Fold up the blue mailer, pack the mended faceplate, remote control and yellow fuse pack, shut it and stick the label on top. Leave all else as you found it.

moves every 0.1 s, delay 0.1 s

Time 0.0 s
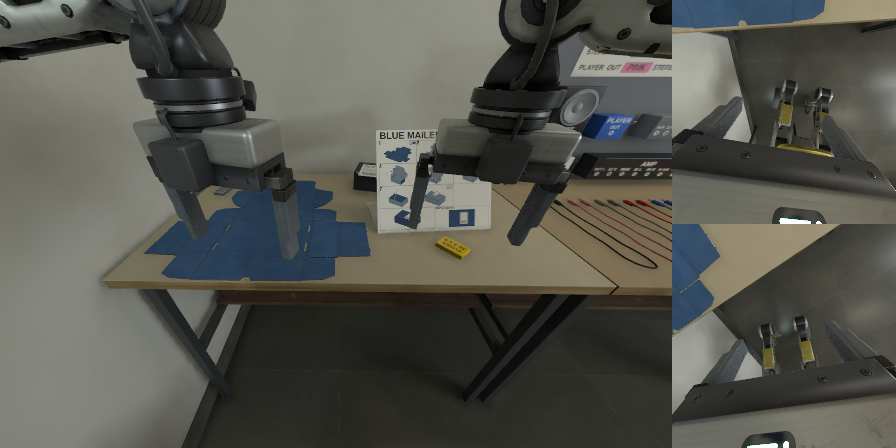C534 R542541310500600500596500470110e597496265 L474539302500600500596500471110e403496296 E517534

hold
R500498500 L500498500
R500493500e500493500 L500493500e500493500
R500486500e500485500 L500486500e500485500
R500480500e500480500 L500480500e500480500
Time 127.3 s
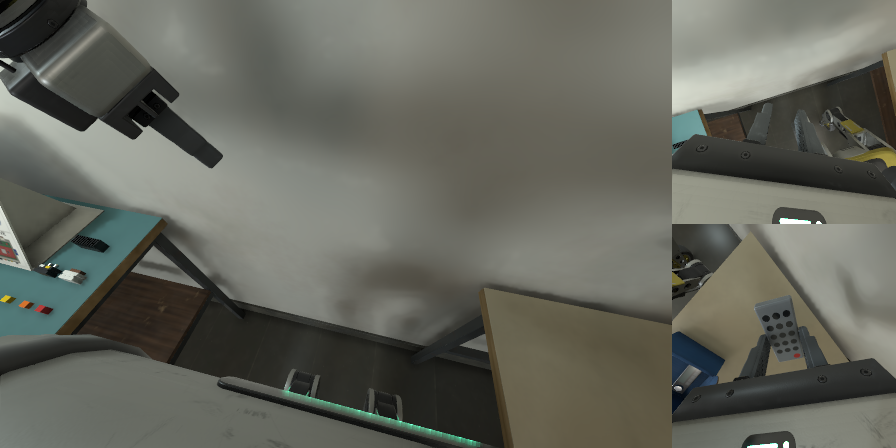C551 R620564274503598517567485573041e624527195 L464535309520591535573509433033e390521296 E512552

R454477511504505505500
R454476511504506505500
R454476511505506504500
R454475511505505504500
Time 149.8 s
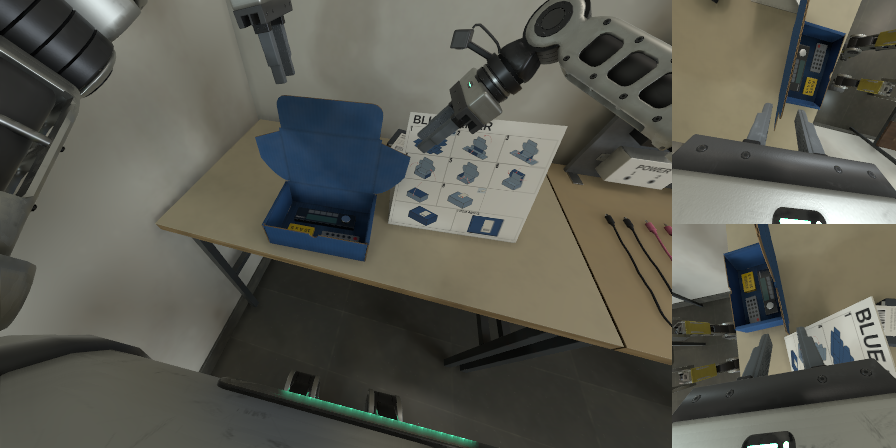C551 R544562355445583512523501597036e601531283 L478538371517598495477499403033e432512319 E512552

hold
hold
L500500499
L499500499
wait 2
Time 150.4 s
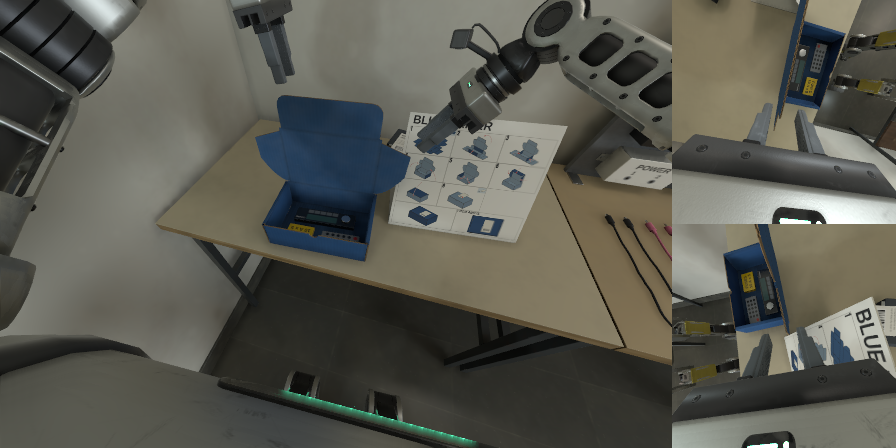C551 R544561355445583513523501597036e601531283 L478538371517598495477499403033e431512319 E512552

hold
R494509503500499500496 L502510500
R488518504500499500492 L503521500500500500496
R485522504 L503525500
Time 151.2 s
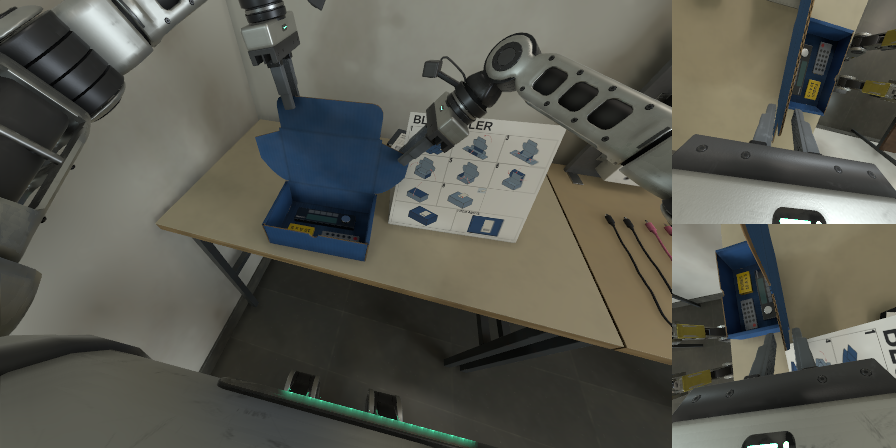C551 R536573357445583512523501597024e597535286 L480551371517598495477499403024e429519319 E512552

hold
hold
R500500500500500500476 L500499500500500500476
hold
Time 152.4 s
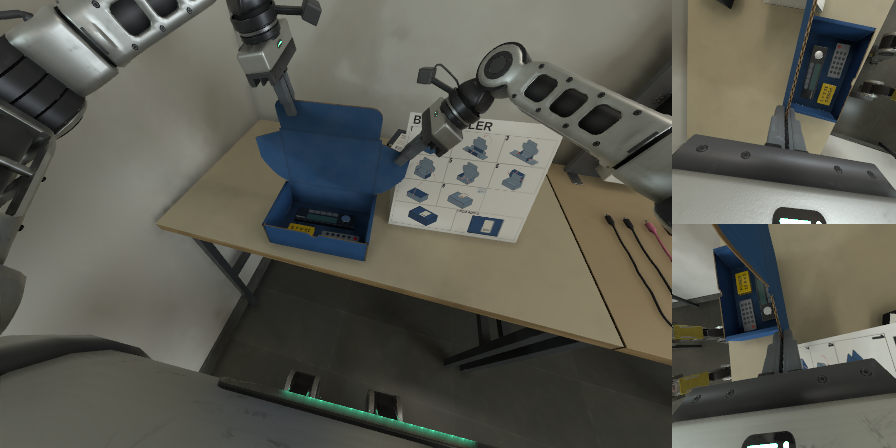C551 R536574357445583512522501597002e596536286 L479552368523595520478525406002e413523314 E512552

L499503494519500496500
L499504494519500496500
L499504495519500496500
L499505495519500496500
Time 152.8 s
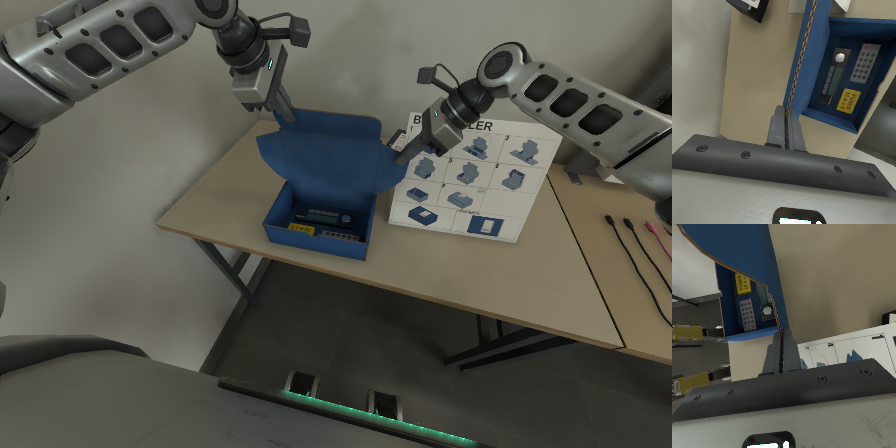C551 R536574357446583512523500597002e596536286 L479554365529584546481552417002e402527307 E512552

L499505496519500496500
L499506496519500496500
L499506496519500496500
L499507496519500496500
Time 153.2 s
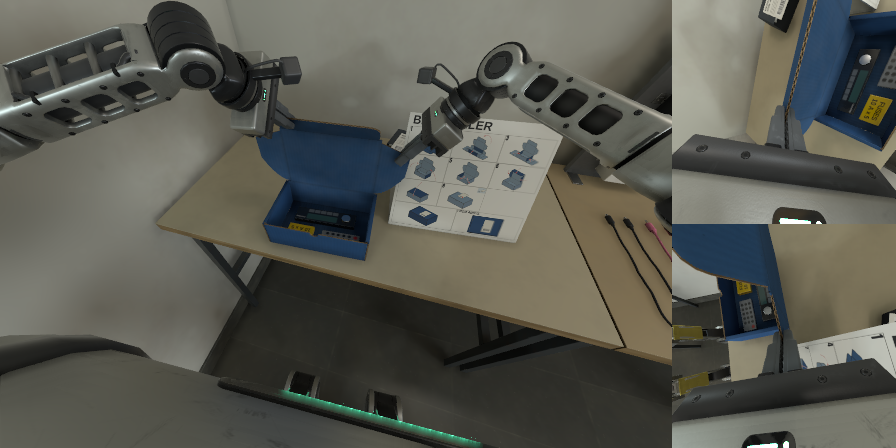C551 R536574357446583512523500597002e596536286 L478555363533568566484573433002e395531301 E512552

L499507497519499496500
L499507498518499496500
L499507498518500496500
L499507499519500496500
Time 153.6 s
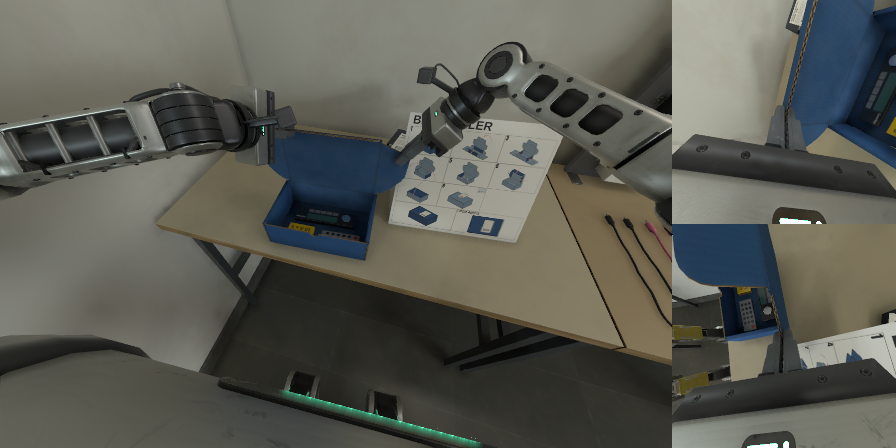C551 R536574357446583512523500597002e596536286 L478558361538541583491591460002e389538293 E512552

L499507499519499496500
L499507499518499496500
L500507500518499496500e501516496
L500507501519499496500
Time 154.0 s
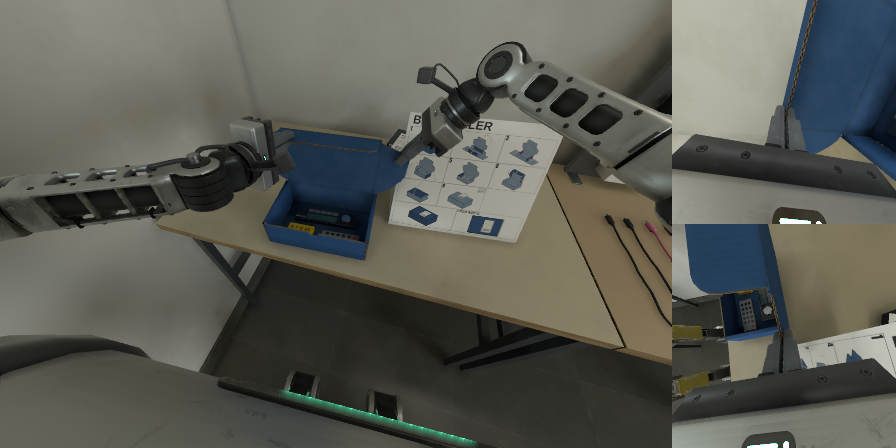C551 R536574358446583513523500597002e596536286 L478561360540513591497599487002e388545289 E512552

L500507501519499496500
L500507502518499496500
L500507502518499496500
L500507502519498496500
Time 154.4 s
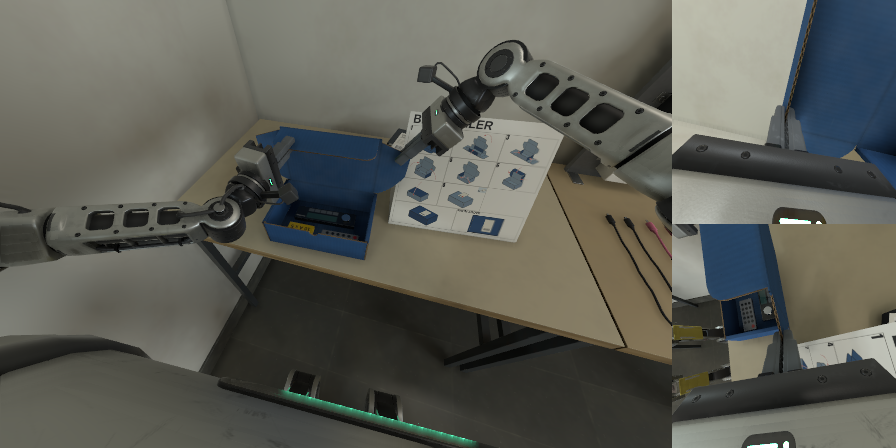C551 R536574357446583513523500597002e596536286 L478564360540484590504599515002e390554287 E512552

L500507503519498496500
L500506503518498496500
L500505503517498496500
L501503502511498498500
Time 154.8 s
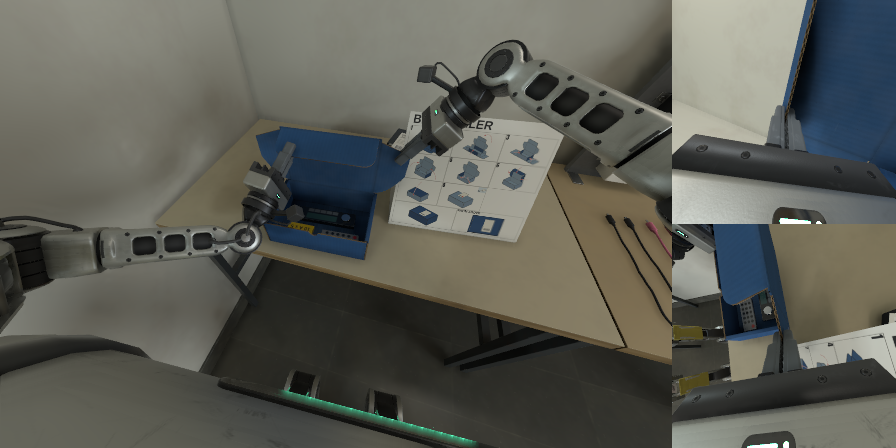C551 R536574357446583512523500597002e596536286 L478567361538458582510590542002e396562288 E512552

hold
hold
L500499501500499500500
hold
L498499501499499500510
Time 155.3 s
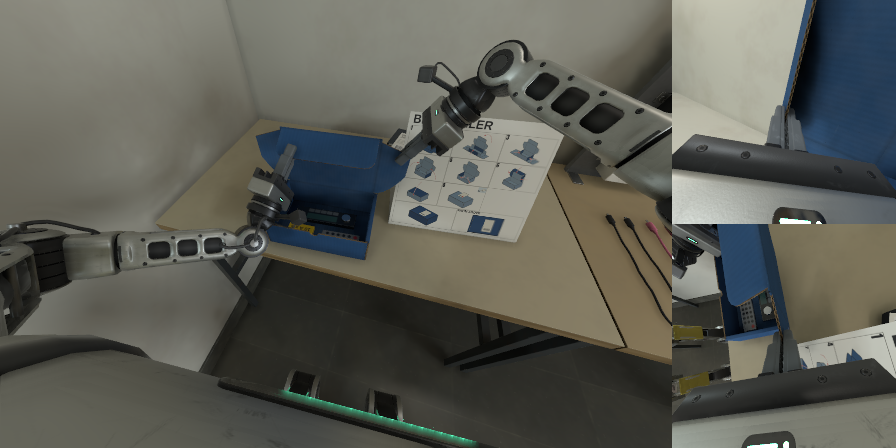C551 R536574357446583512523501597002e596536286 L478567361537455581511589545002e398564289 E512552

L494497498494499501507
L489496494488499503505
L486496491484500504500
L486496490482500504515e477471489
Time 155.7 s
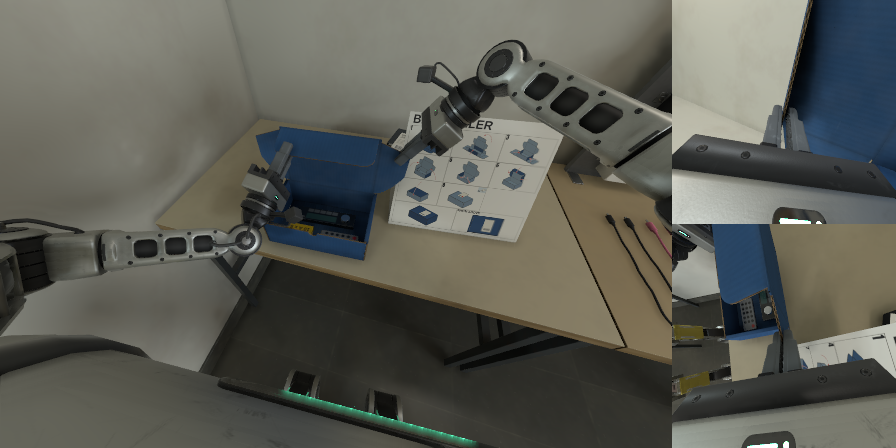C551 R536574357446583512522501597002e596536286 L475566360538466586508594533018e391557285 E512552

L486497493482501503500
L487498496482502503503
L488498500482502502500
L488499503482503502500
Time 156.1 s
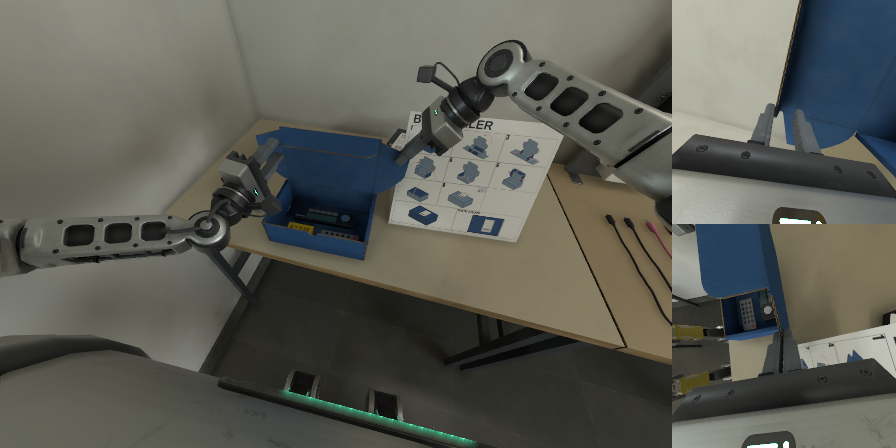C551 R536574357446583512523501597002e596536286 L469565357541493591503600506026e383545281 E512552

L488500506482504501500
L488501508482504500503
L489501508482504500500
L489501508482504501500
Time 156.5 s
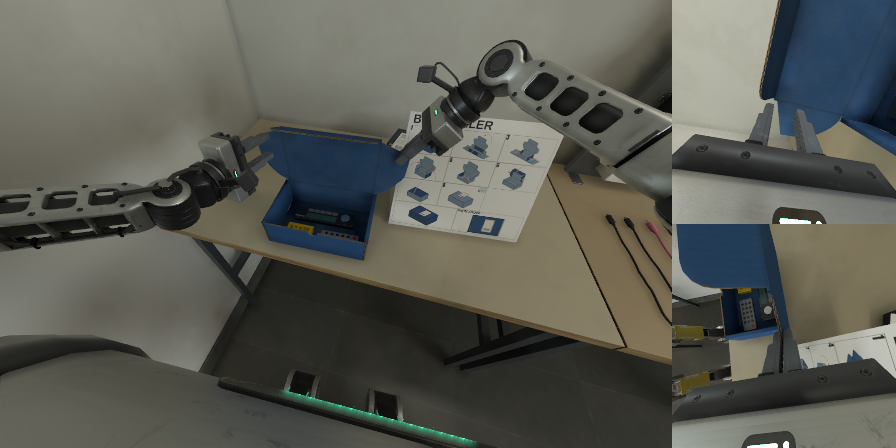C551 R536574357445583512523501597002e596536286 L464565360546518587501598479029e379535276 E512552

L490500507484504500500
L490500506485503500500
L491501506486503500500
L492501506486503500503
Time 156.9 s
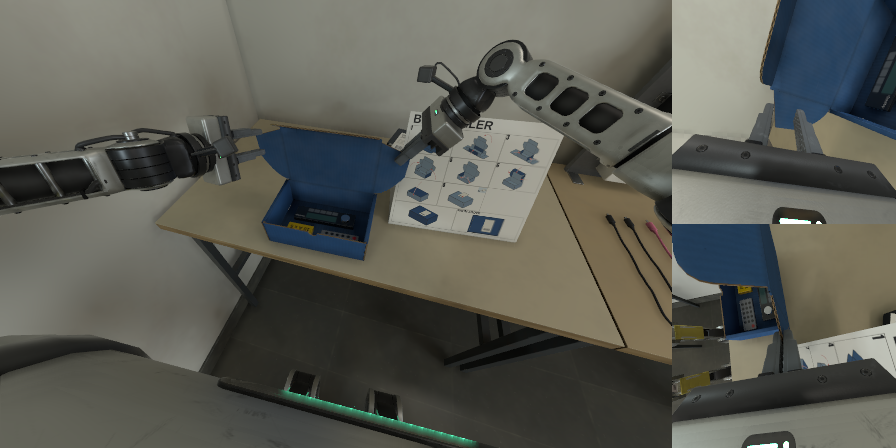C551 R536574357445583512523501597002e596536286 L460564363550538578499590457029e378530275 E512552

L492501506486503500500
L492500506485503500500
L492501506483504500500
L493501506482505500500
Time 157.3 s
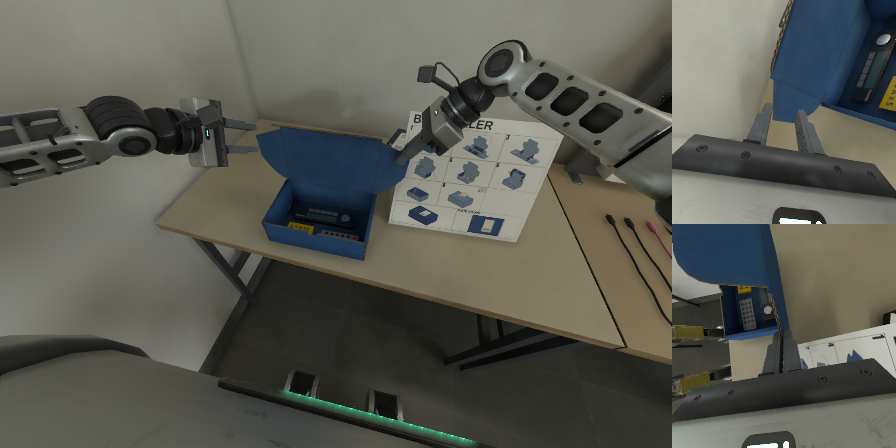C551 R536574357445583512523501597002e596536286 L456564366553553566497579439032e378529277 E512552

L494500506482505500500e507497517
L496500507482504501500e510496521
L497500507482504501500
L497501507482504501500
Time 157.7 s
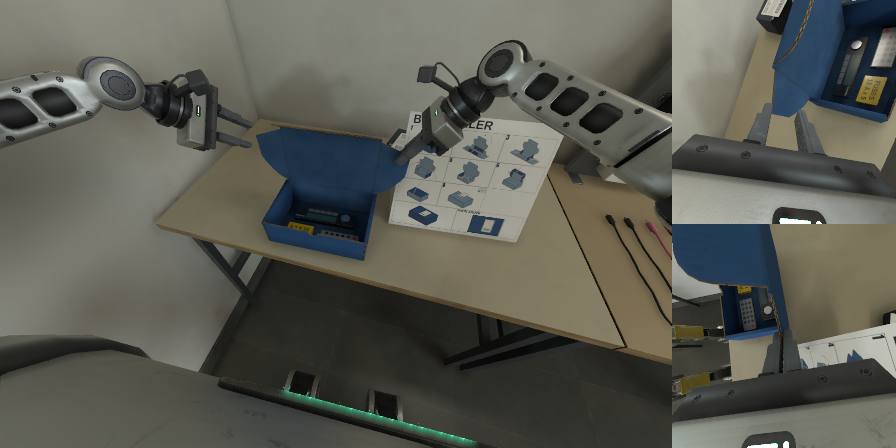C551 R536574357445583512523501597002e596536286 L454565368556567548492562422032e381528283 E512552

L497500508482504501500
L499500508482504501500
L501500508482503502500
L501501508482503502500
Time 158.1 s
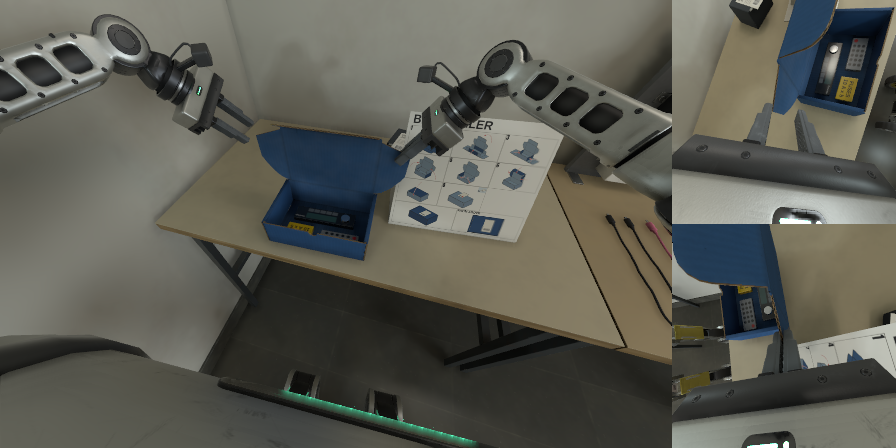C551 R536574357445583512523501597002e596536286 L453565372557579521485535408032e391528297 E512552

L501501508483504502500
L502501508483504502500
L503503507483503502496
L506508504488502502500
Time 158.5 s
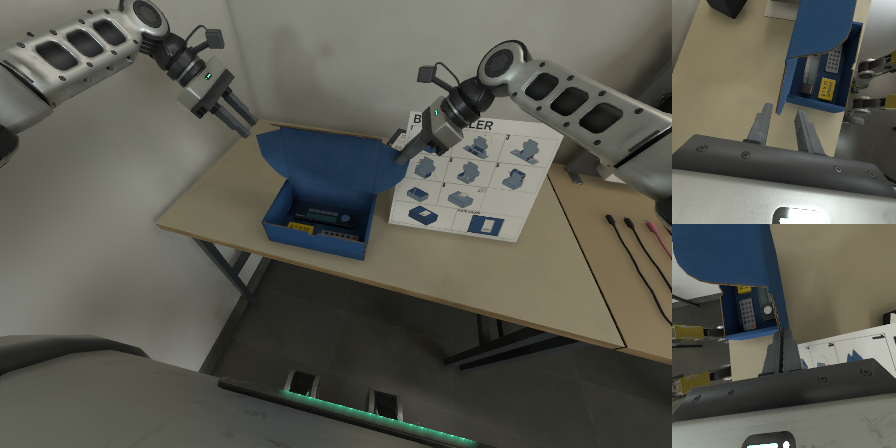C551 R536574357445583512523501597002e596536286 L454565376556583496479509403031e406527310 E512552

L510515501493501501495
L512520498496500501500
L512520498
L508514498500500500500e500504500
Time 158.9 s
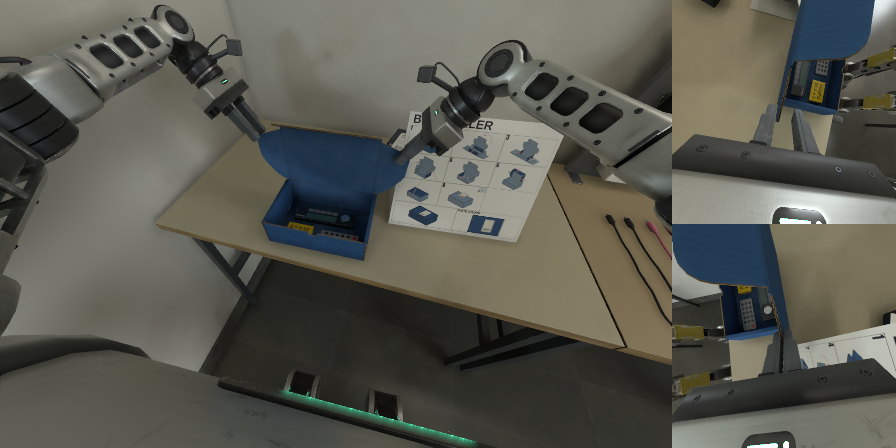C551 R536574357445583512523501597002e596536286 L458572376554583486477499403023e411530313 E512552

Le499498500
L500500500
L500500500500500500476
hold
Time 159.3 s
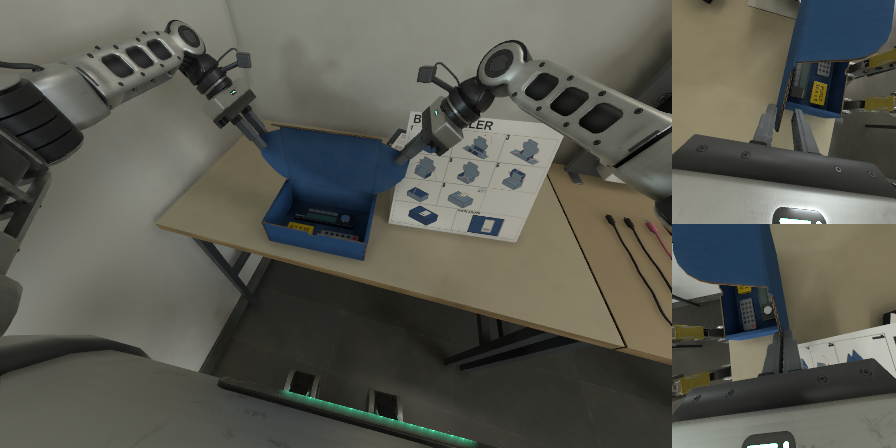C551 R536574357445583512523501597002e596536286 L460574375554583487477499403023e411529313 E512552

L500500500
hold
hold
R499500498500506500500 L500500498500494500500
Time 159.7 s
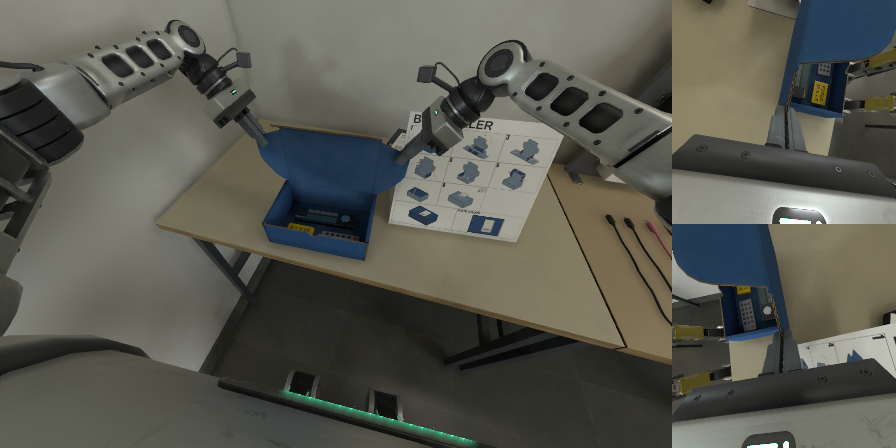C551 R536574357445583512523501597002e596536286 L460574375554583486477499403002e411529313 E512552

R498500496500514500500 L500500495500486500500
R497500493500518500500 L500500493501482500500
R497500493500519500500 L500500493500481500500
R496500494500520500500 L501500493500481500500
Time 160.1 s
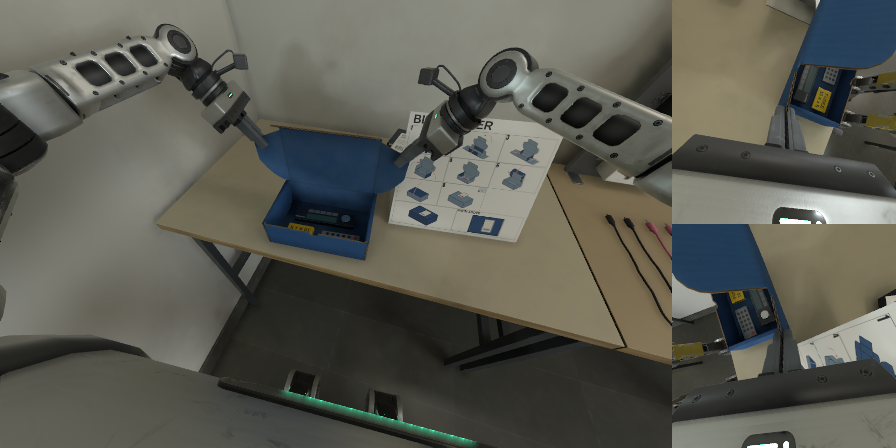C551 R535574355450583525546500589002e602536281 L460574373556583501501500400002e401529306 E512552

R496500494499520500500 L501500493500480500500
R496500494499519500500 L501500493499480500500
R495500495499519500500e503493498 L502500493499481500500
R495500496499520500500e501493500 L502500493500481500500
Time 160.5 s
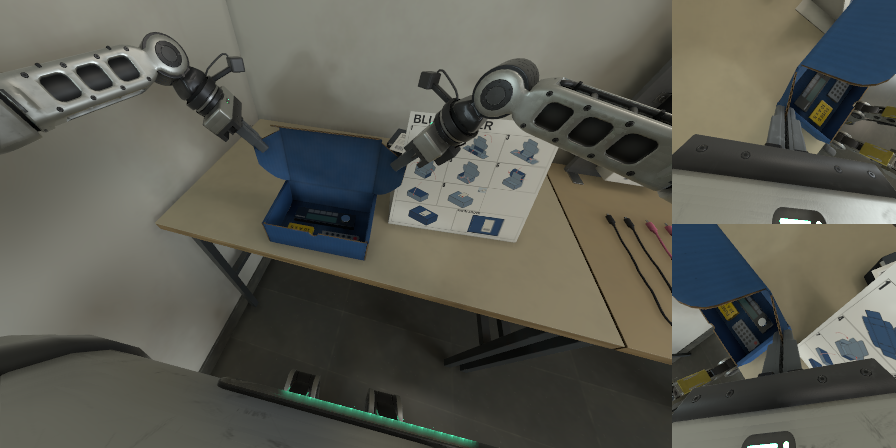C551 R533574353458583537567500574002e605535279 L460574370554583515527499404002e394529300 E512552

R495500496499520500500e498493503 L503500493500481500500
R494500496499519500500 L504500494499481500500
R494500496499519500500 L504500495499481500500
R493500496499519500500 L504500495500481500500e496493496
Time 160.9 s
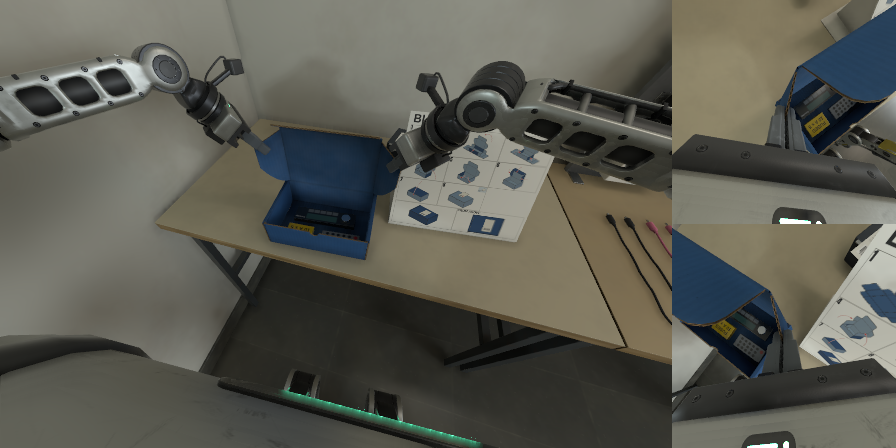C551 R531573351473583549588500548002e604531281 L461574367546583531557500418002e389527295 E512552

R493500497499519500500 L504500494500480500500
R493501498499520500500 L505500495500480500500
R493501498499520500500 L505500496500481500500
R493500499499519500500 L506500496499481500500
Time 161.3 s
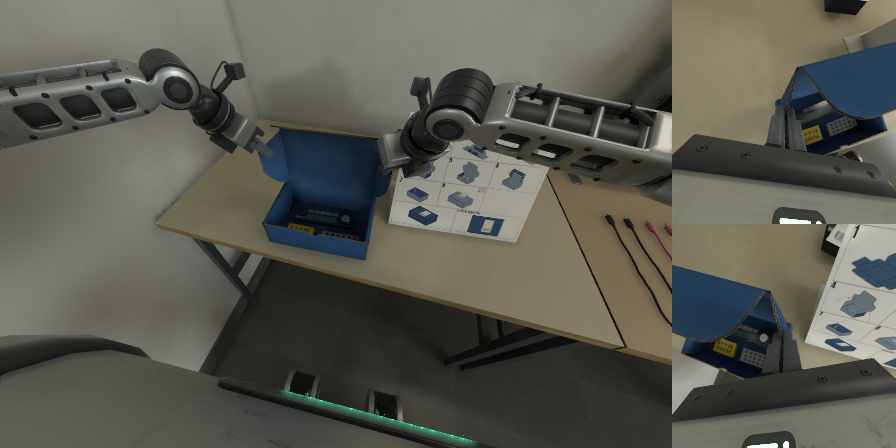C551 R528574350486583554597500524002e599531284 L463574365536583543576500436002e389526294 E512552

R494501499499519500500 L506500496499481500500
R494501500500519500500 L506500496500481500500
R493501500500519500500 L506501497500481500500
R493501501499519500500 L507501498499481500500
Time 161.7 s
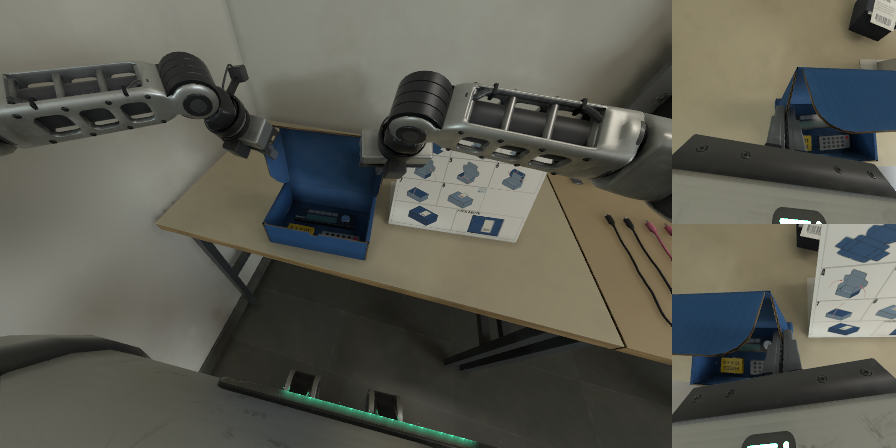C551 R525574350505583556600500491002e589531291 L466574363520583552593500464002e392526299 E512552

R493501501499519500500 L507500498499481500500
R495501501500514500500 L505500499500486500500
hold
hold
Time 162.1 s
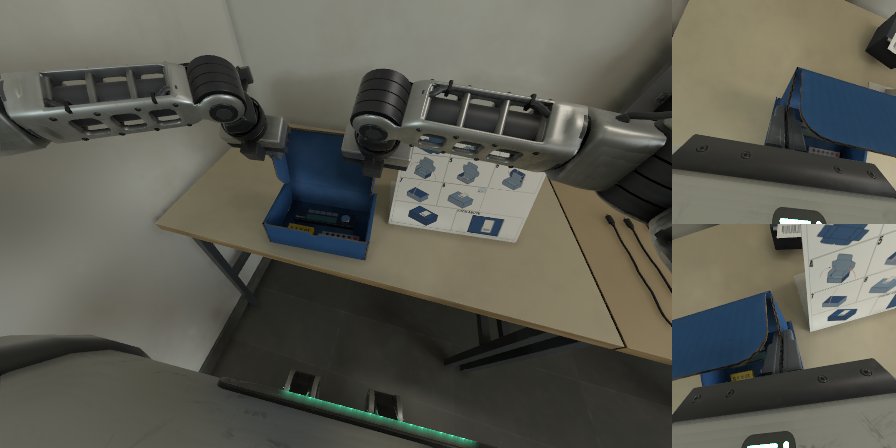C551 R523574350516583553596500472002e581531294 L468574363510583555598500482002e397526303 E512552

R499504493507500498500e503499499 L498504494507500499500
R498507487514500497500 L497507487514500497500
R497509484516500496500 L496509483516500497500
R497510485516501496500 L496510485516499497500
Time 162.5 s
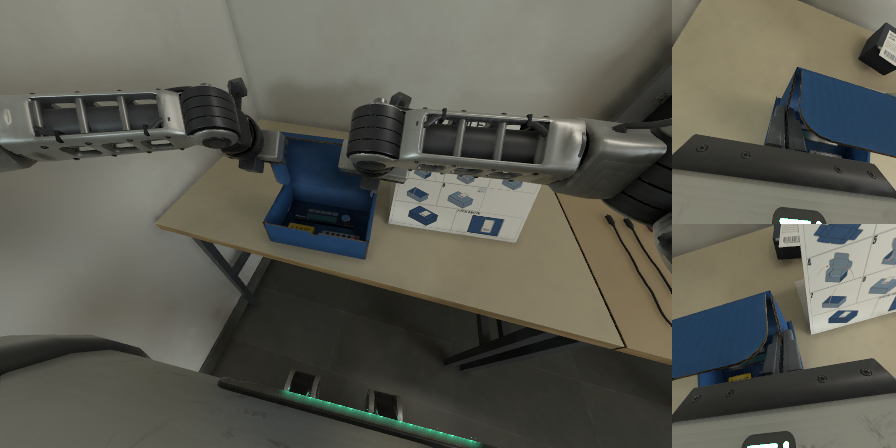C551 R522576346518572567596501473002e582533293 L467576358513572568598499482002e392529298 E512552

R497511486516501496500 L496512486516499497500
R497512487516500496500 L496512487515500497500
R497513487516500496500 L496513488515500497500e494513490
R498513488516501496500e487512502 L497514489515500497500e496513493
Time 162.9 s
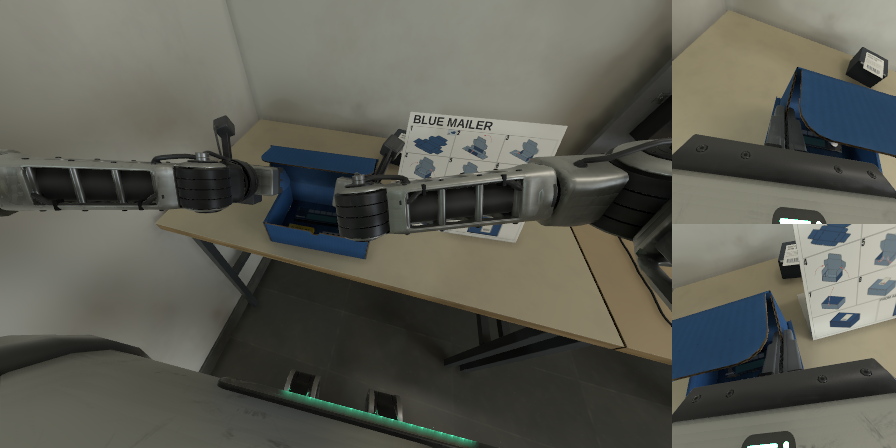C551 R520581340522551583596502473002e579538294 L466581353517551585598498482002e388536292 E512552

R498514489516501496500e485512502 L497514490515499497500e499515496
R498514490516500496500 L497515490515499497500
R498515491516500496500 L497516491516499497500
R498514492515501497500 L497515492514500497515
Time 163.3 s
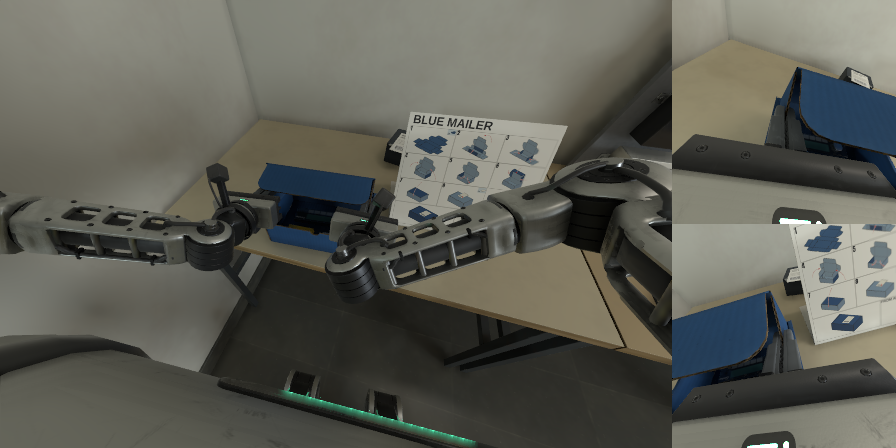C551 R520586336524530592596503474002e574543294 L465586349519530594598497481002e388541290 E512552

R499509495509501498500 L498509493508500498500
L498502492
L494496483
L488494475499502502500
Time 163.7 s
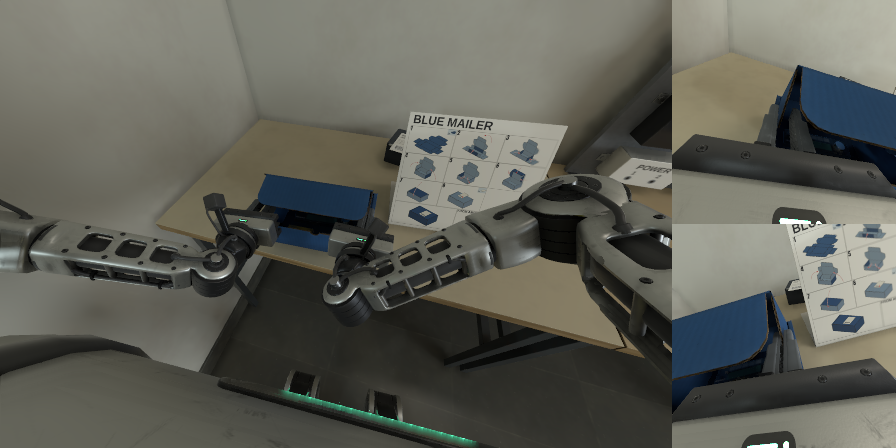C551 R519589334525519595596503474002e569548294 L463589343520519596598496481017e387546288 E512552

L481494485496506505500
L477495502493510508503
L480494511491512510500
L485493511491513510505
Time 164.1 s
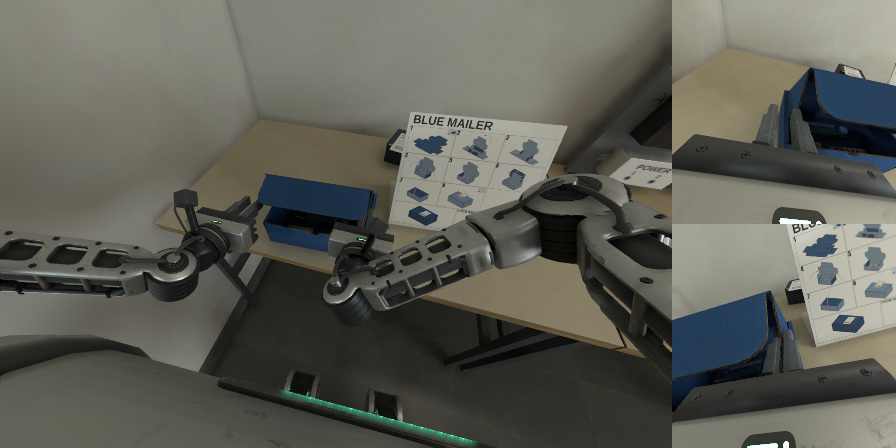C551 R519589334525519595596503474002e569548294 L455587341527528592596503471020e380538278 E512552

L491492509491513510500
L495491508491513510506
L498490507492512509500
L500490506492511508506
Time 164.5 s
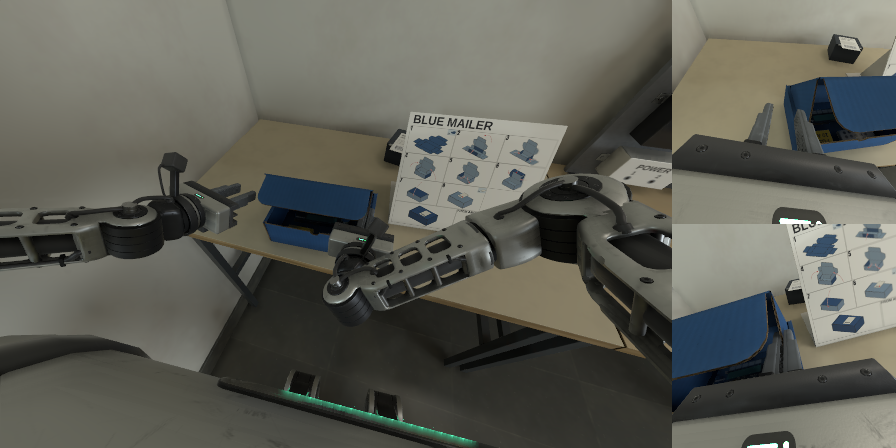C551 R519589334525519595596503474002e569548294 L452583345540547579586513450031e374528265 E512552

L501491506492511508500
L502491506493511508500
L502491505493511508507
L503491505492511509500
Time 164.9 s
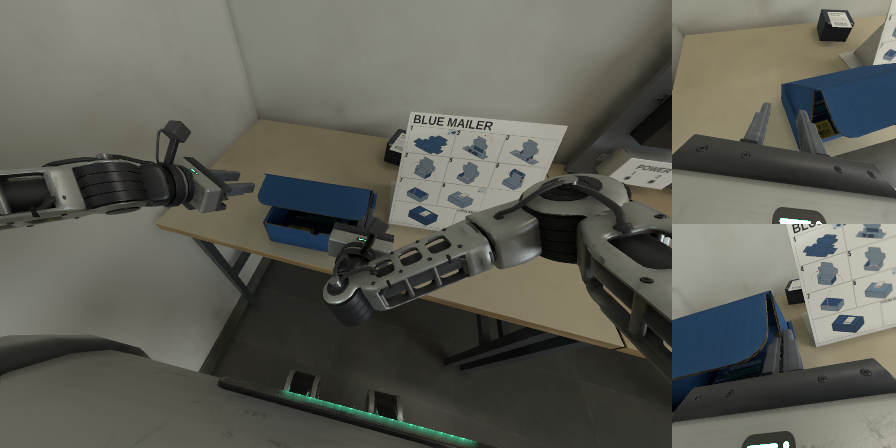C551 R519589334525519595596503474002e569548294 L452578348545559567575516435044e374527265 E512552

L504490505491512510506
L504490505491513510500
L505490504491514510506
L506491503491514510500
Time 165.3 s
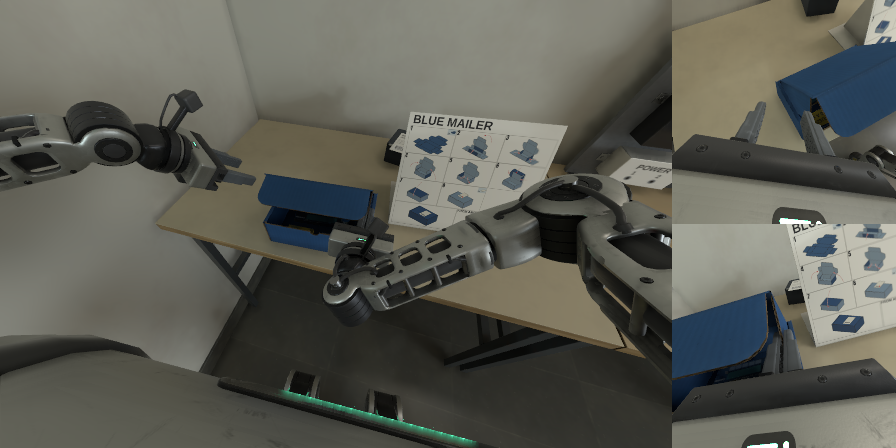C551 R519589334525519595596503474002e569548294 L454574350546574549558517421056e377527273 E512552

L507491503491513510506
L508492502491513510500
L510493501491513510506e514497529
L512494500491513509500e516495530
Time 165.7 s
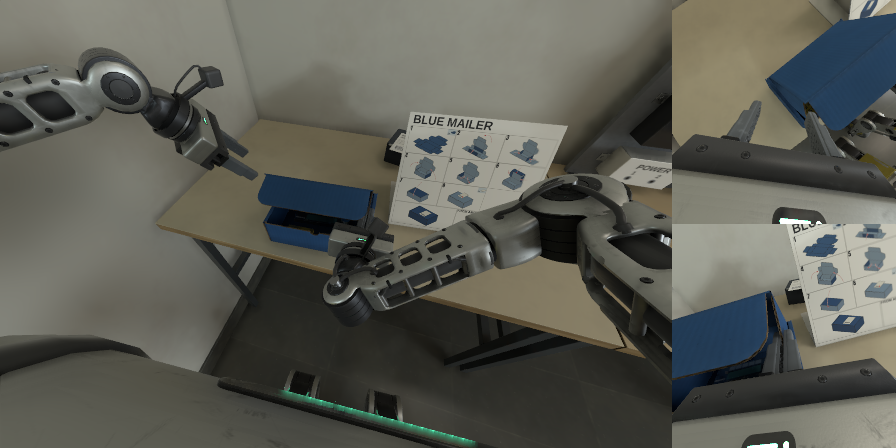C551 R519589334525519595596503474002e569548294 L457570351543585532541513410068e380528281 E512552

L514495499491512510505
L517496498491512510500
L520497496492513510505
L523499494492513510500
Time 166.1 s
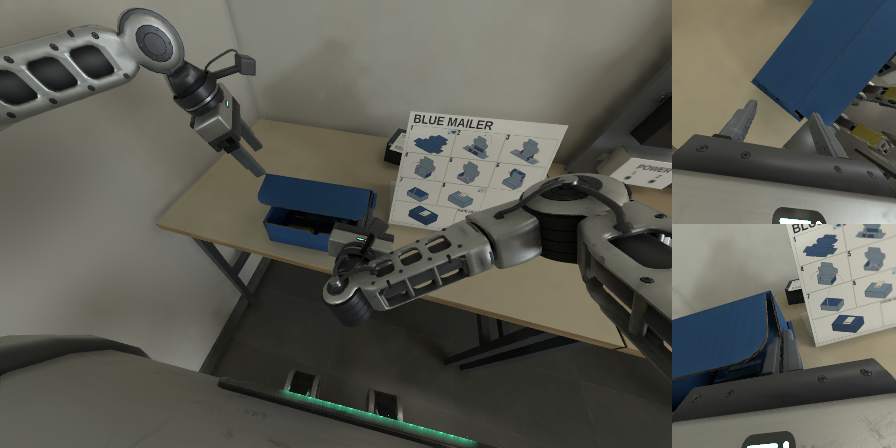C551 R519589334525519595596503474002e569548294 L464568349532594510519504402078e392525298 E512552

L525500493491512510505
L527501492491512510500
L528501491492513510505
L528501492492513510500
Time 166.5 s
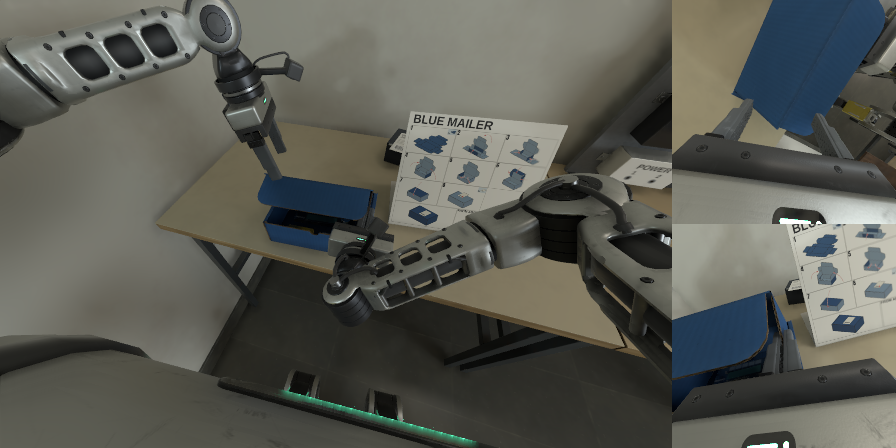C551 R519589334525519595596503474002e569548294 L474568346520598494502494400088e403524307 E512552

L528500492491513509505e541493522
L527500492491512509500e542493519
L525500493492511509503e541494515
L521501494494510508500
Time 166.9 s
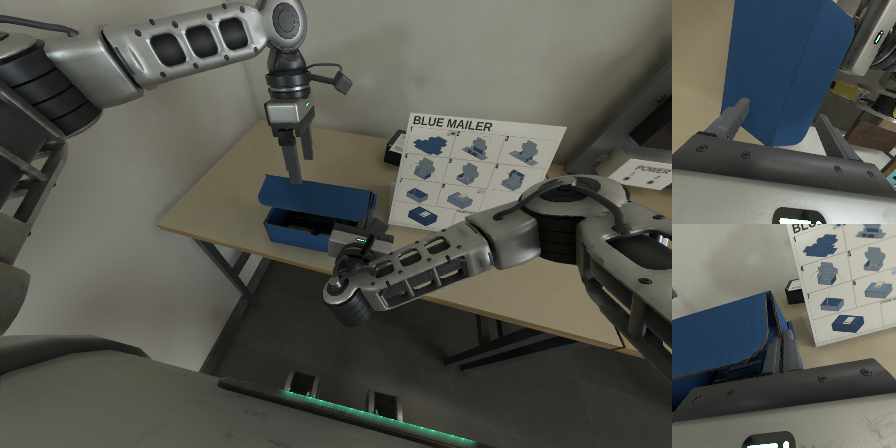C551 R519590334525519595596503474002e569548294 L486569343503598479485480403096e420522317 E512552

L516500496496507505500
L508500498498504503500
hold
L500500500500500500500
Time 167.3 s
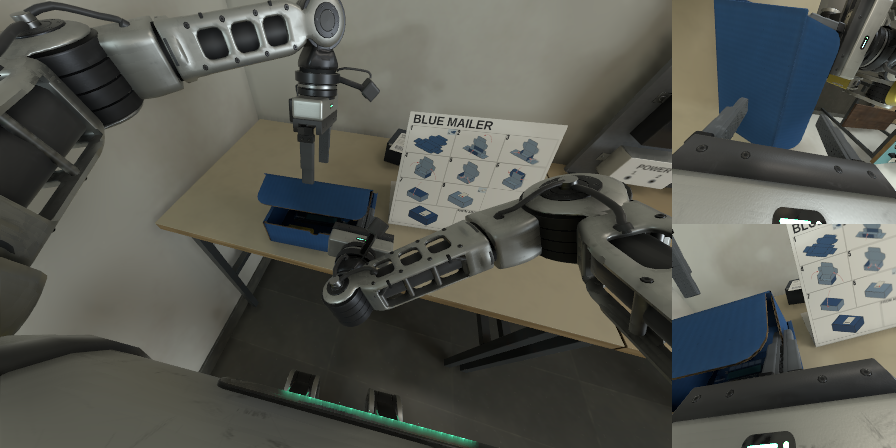C551 R519589334525519595596503474002e569548294 L492568341493596474478473406096e433520320 E512552

hold
L500502500500500499494
L499512498
L499522495
L499525494
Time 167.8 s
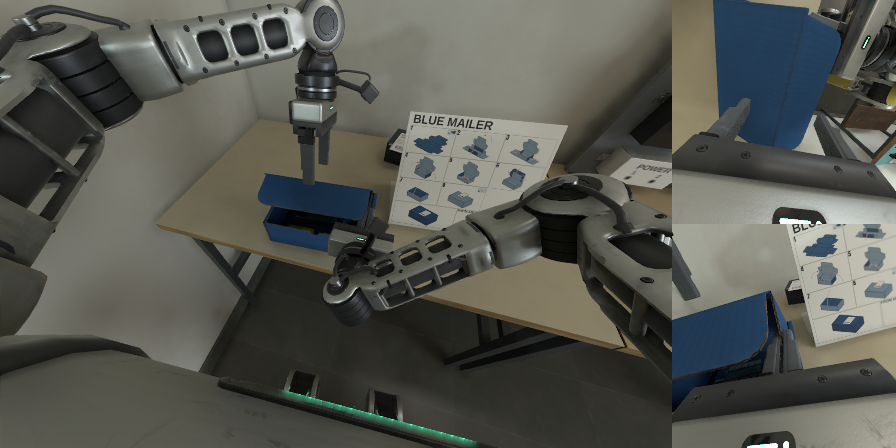C551 R519589334525519595596503474002e569548294 L492572340494596474478473406090e431523320 E512552

R500501500500500500515 L499521495500500500490
R500500498 L499512498
R499499493499500501500
R497496481497498503500e502498500
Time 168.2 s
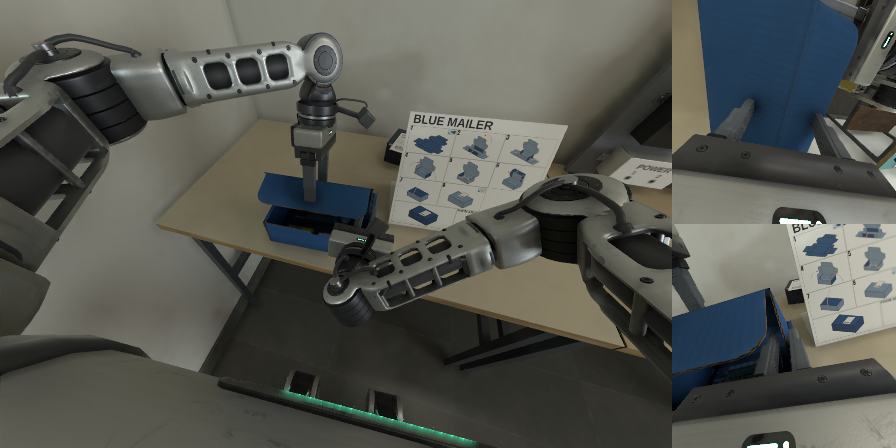C551 R519589333525519595596503474017e569548294 L491578339494596474478474406080e430526320 E512552

R500495472494494505500e511495499
R511495480491490506500e531486496
R521496493489489507503e548478491
R524498501488490508500e552473486
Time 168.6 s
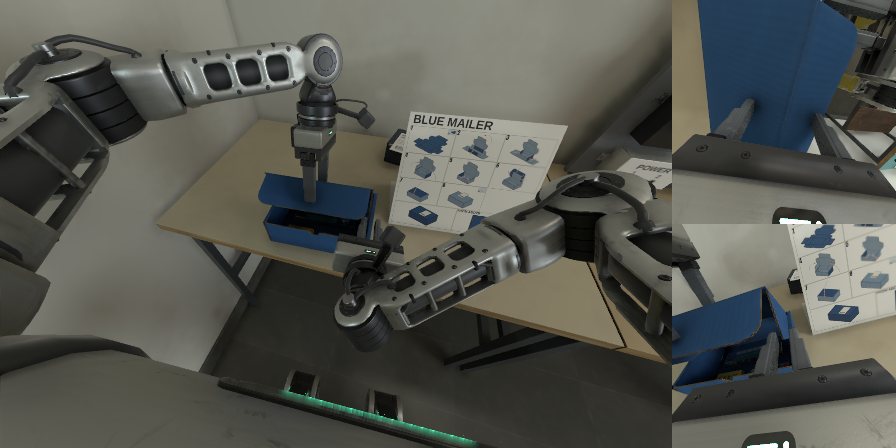C551 R522587325513531594598508484020e582542292 L491579339494596474478474406080e430526320 E512552

R520501505487491509505
R514505508486493509500
R509508510486495509506
R505509513486497510500e522486486
